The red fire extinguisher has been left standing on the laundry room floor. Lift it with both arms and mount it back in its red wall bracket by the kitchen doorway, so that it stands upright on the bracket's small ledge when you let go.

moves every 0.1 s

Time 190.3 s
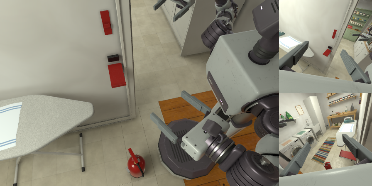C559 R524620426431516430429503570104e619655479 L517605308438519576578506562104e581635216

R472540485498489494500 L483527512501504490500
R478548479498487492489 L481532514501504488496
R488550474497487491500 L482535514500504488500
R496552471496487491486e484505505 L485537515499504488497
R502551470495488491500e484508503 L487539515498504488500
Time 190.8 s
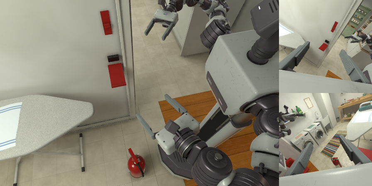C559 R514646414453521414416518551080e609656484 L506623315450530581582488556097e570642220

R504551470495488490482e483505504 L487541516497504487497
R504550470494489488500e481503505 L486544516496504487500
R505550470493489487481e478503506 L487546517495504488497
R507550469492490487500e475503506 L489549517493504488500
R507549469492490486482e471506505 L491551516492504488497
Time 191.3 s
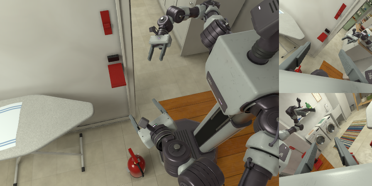C559 R515669400472518406414538533054e599658486 L500644323463545581582475551091e558648228

R506539475493493488500 L493542512492502490500e482502513
R504524485496496492500 L497528507494501494500e489499508
R504513491498498495500 L500515503496501497500e494498504
R504509493498499497500 L502511502497501498500e496500503
R502509494499499497500e493509498 L501511501498501498500e497497502
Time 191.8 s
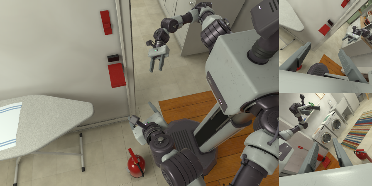C559 R517682392482513402418553522043e591661486 L497659327471556578581470551088e552648232

R499511498499500497500e501543480 L500512502498500498500e497496501
R500510495498499497500e500581455 L499512502498500498500e496496502
R502509490497498496500e493577452 L500512502497501497500e495498504
R503509488498497496500e488542471 L500512502497501497500e494500505
R502516487497497494492e487528477 L499520503495501496497e491501508
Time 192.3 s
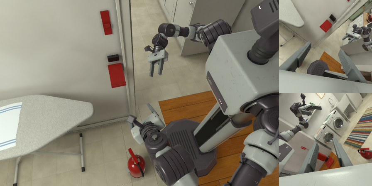C559 R517688389485510402421559518043e589687471 L496665329475561575580468552088e550647233

R501527484494497490500e482543459 L498538506491502494500e486497511
R501523486495497490500e483540460 L499543507490503493500e484496513
R501511492498498495500 L499527504493502496500
L501507500
hold
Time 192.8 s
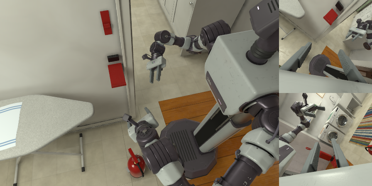C559 R517695384489506401427568512035e585699458 L495678331482570569579468553085e545646237

hold
hold
hold
hold
hold
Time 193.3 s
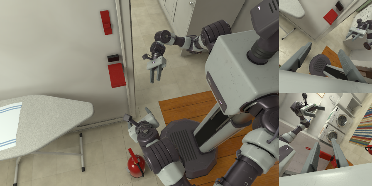C559 R517695384489506401427567512035e585699459 L495678331482570569579468553085e545646237

hold
hold
hold
R502499499
L502499499
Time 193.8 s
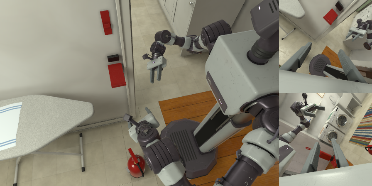C559 R517695384489506401427567512035e585699459 L496678331482570569579469553085e545646237

R502499499
hold
hold
hold
hold
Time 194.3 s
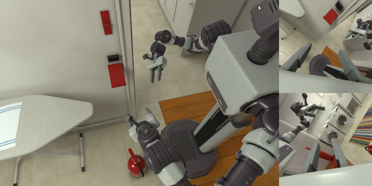C559 R517695384489506401427567512035e585699459 L496678330482570569579469553085e545646237

R502500501
R502501503501501500500
R501502505502502500500e505495506
R501503508502503500500e507491509
R501505511503503500500e509489511
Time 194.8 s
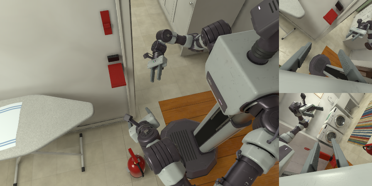C559 R518696387486509401428567516035e587697461 L496678330482570569579468553085e545646237

R502506513504504500500e511487513
R502507515505505500500e513484515
R502507518505505500500e514481517
R502507520506505500500e514477518
R502508521507505500500e514474520
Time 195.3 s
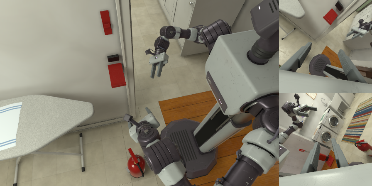C559 R518700396479518404429565528035e594689469 L496678330482570569579468553085e545646237

R503507522508505501500e514470521
R503507522508504501500e513468521
R503506522509504501500e510464521
R503505521509503502500e508461521
R503504520509502502500e505459521
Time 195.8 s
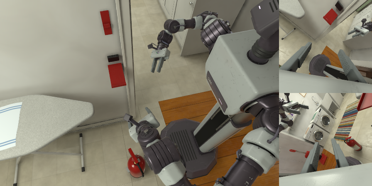C559 R518704407472531409430558541035e600671479 L496678331482570569579469553085e545646237

R503503518509501503500e500458520
R503503515509500503500e496456519
R503502511508499503500e491456517
R502502508507498502500e485457516
R502502504506497503500e479459514
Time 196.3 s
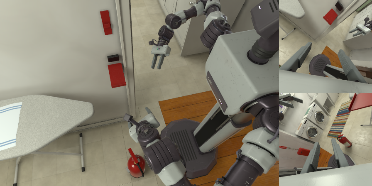C559 R519705414472542414427549548035e598649488 L496678331482570569579469553085e545646237

R502502499505495503500e474462512
R503502493504495503500e471467509
R504503488502494502500e467473507
R506503484500494502500e464476505
R508504480498494502500e463482503
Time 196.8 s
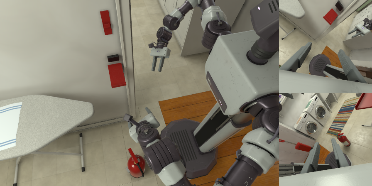C559 R521707409479544413420544542035e583633493 L496678331482570569579469553085e545646237

R509504477497495502500e463488501
R511505474495495501500e462495499 Le500500500
R513504472494496500500e463501498
R515504470493497499500e465507497
R515503470491498499500e468512495
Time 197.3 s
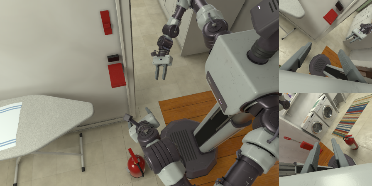C559 R526710396485535408418547531035e565631491 L496678330482570569579469553085e545646237

R517503470490499499500
R517501472490500498500
R518500473490502497500e479523492
R517499474489503497500e484526493
R517499476489505496500e489529493
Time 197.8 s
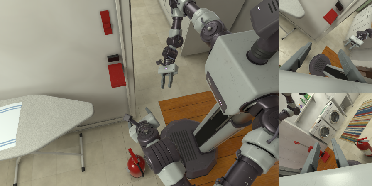C559 R534710382484519403421556524035e553641488 L496678330482570569579469553085e545646237

R516498479490506496500e493528493
R515498482491506496500e495528492
R513497485492507496500e501527493
R512498487492507496500
R510498489493507496500
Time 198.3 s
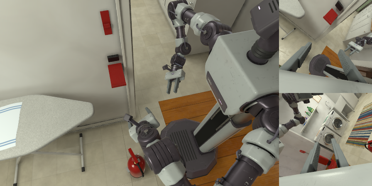C559 R540709375475507403427565523035e552655484 L496678330482570569579468553085e545646237

R509498492494507496500
R508498494495507496500e508519495
R507499495496507497500e510517496
R506499496496506497500
R505499497497506497500
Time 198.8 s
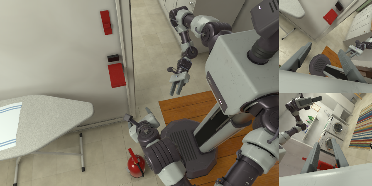C559 R544709372463500407435572525035e556664482 L496678330482570569579469553085e545646237

R504499498498504498500
R503499498499503499500
R502499499499502499500
hold
hold
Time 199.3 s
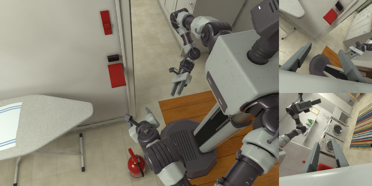C559 R544709372459499409438574527035e557667481 L496678330482570569579468553085e545646237

R501500499500500500496 L501500499
R498505496498497500500 L501506499499501499500
R494512493496493501500 L501515500497502497500e495497504
R485525487493488500500 L501530499493503494500e489494509
R477535483492485498500 L500542498489504492500e484490514
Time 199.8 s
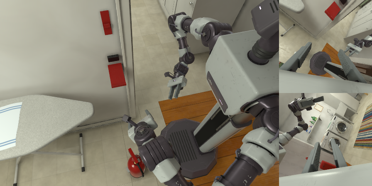C559 R542714369468494406436575517031e554671478 L496684330487574566579468552085e543645238

R470541481493484495500 L500548496486505492500e481491519
R468541482495486493500 L500548494485505494500e480490521
R465541483497489490500 L501548490484505495500e479489523
R464540485498492487500 L501547488483504497500e479490525
R461540486499494484500 L500546485481504498500e479490528
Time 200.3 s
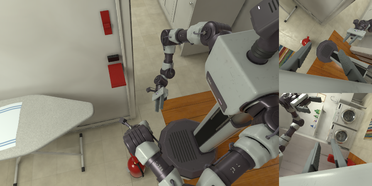C559 R523737360489487401449586495031e545686462 L495712326502590543580473554085e533640249

R459539487499497481500 L498546483480504499500e478495532
R457538488498500477500 L496544480479504501500e479495534
R458535490496502475500 L495541478478503502500e482497534
R464530492495503476500 L494534479480503503500e485500532
R471525493496503479500 L495528482484502503500e488506528
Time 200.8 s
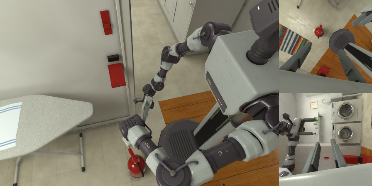C559 R503754354484486402485598488031e546703442 L492732317502600509583493555085e524638264

R481516495497503485500 L496517487489502503500e494504517
R489509497498502491500 L499510491493501502500
R496504499499502495500 L500504496
L501501499499500501500
hold
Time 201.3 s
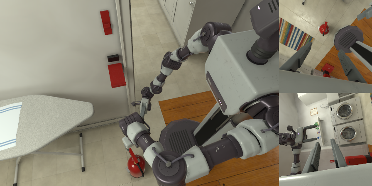C559 R498758353480486403498599486031e548707434 L491736314500600501584499554085e522640269

R501499499
hold
hold
hold
hold
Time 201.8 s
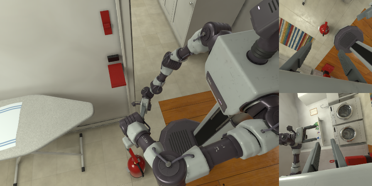C559 R498758353480486403497599486031e548707434 L491736314500600501584500554085e522640269

R500499499
hold
hold
hold
hold
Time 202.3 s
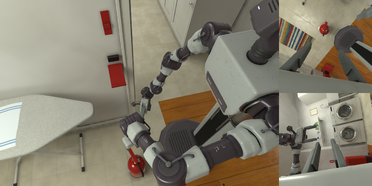C559 R498758353480486403497599486031e547707433 L491736314500600501584500554085e522640269

R502500500 L501501499
R501504500e499505500 L501504499e499505502
R501508500e499509500 L502508499e499509502
R501512499e498513500 L502512500e499513502
R501515500e498516499 L501515500e499517502
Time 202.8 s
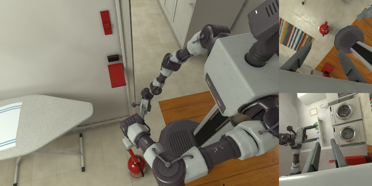C559 R498762353480486403497599486031e548710434 L491741314500600501584500554085e522643269

R501519500e498520499 L501519500e499521502
R501522500e499523497 L501522499e500524502
R501525499e499525493 L501525499e500525502
R501527499e499526491 L501527499e500527502
R501525499e499525493 L501525500e500526502
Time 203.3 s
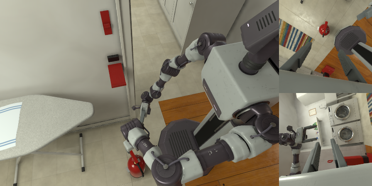C559 R498774353480486403497599486031e548721432 L491753314500600501584500554085e522654269

R501522500e499523498 L501522500e500524502
R501522500e499522498 L501522500e499523502
R501521500e498522499 L502521499e499522501
R501521499e498522499 L502521499e500523501
R501521499e498522498 L501521499e500523501
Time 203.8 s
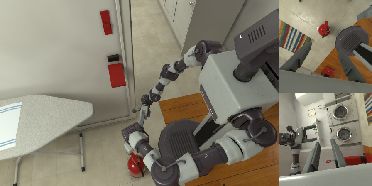C559 R498785353480486403497599486031e548733432 L491763314500600501584500554085e522666269

R501521500e499522498 L501521500e499522502
R501520500e498522499 L501520500e499521502
R501521500e498522499 L501521500e499523502
R501521500e498522499 L501521499e500523501
R501522499e499523497 L501522499e500524501
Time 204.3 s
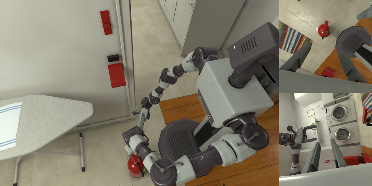C559 R498796353480486403497599486031e548744432 L491774314500600501584500554085e522677269

R501522499e499523498 L501522499e500523501
R501520499e498522499 L501521500e499523502
R501520500e498522500 L501520500e499522502
R501522500e499523498 L501522500e500524502
R500522500e499522498 L501522499e500523501
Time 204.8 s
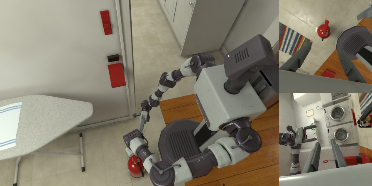C559 R498808353480486403497599486031e548755431 L491787314500600501584500554085e522688269

R501521499e499522498 L501521499e500523501
R501519499e498521500 L501520500e500522501
R501521500e499522498 L501522500e499523502
R500521500e499522498 L501521500e499522502
R501520500e499522499 L501520499e500522501
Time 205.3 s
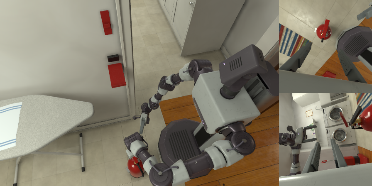C559 R498819353480486403497599486031e548766431 L491798314500600501584500554085e522699269

R501520499e499522500 L501520500e500522501
R501522500e499522499 L502522499e500523501
R500522500e499522498 L501521500e500523502
R501521500e499522498 L501521499e500523501
R501519500e498522499 L501520500e499522502
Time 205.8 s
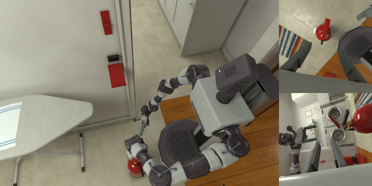C559 R498829353480486403497599486031e548777431 L491808314500600501584500554085e522710269

R501521500e499523498 L501522500e499523502
R501522500e499523499 L501522500e499524502
R500522499e499523499 L501522499e500524501
R501522499e499523499 L501521499e500523501
R501522500e499523499 L501522500e500523501
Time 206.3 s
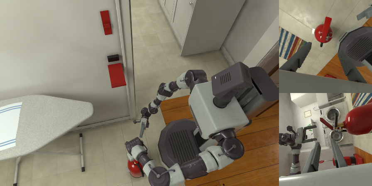C559 R498842353480486403497599486031e548789431 L491820314500600501584500554085e522722269

R501520500e499522501 L501520500e499522501
R500517500e498520505 L501518500e499521501
R500513500e498516506 L500513499e499517501
R501509500e499511503 L501509499e500512501
R501505499e499507499 L501506500e500507501
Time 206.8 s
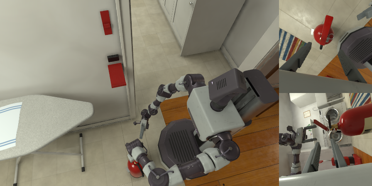C559 R498849353480486403497599486031e547798434 L491827314500600501584500554085e522730269

Re499503498 L501503500e499504502
hold
R501500500
hold
hold
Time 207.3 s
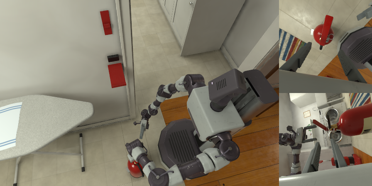C559 R498849353480486403497599486031e547798434 L491828314500600501584500554085e522731269

L501501499500500500491
L501508498
L500517496499500500500
L500528496
L500536497
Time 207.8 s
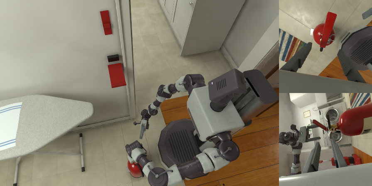C559 R498849353480486403497599486031e547798434 L491836313501600500584500554079e522735270

L501542498
L501542499
L501539500
L501532500
L501523499
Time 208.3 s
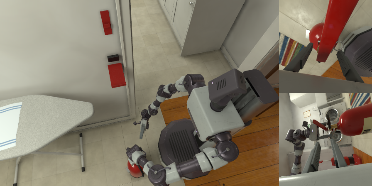C559 R498849353480486403497599486031e547798434 L491856312501600500584500554076e523748275

L500514500
L500506500
hold
hold
L501499499500500500460
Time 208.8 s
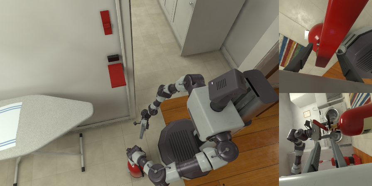C559 R498849353480486403497599486031e547798434 L491858312500600500584500554076e524751276

L501499500500500500460
L501499500500500500460
L500499500500500500460
L500500499500500500460
L501500499500500501460
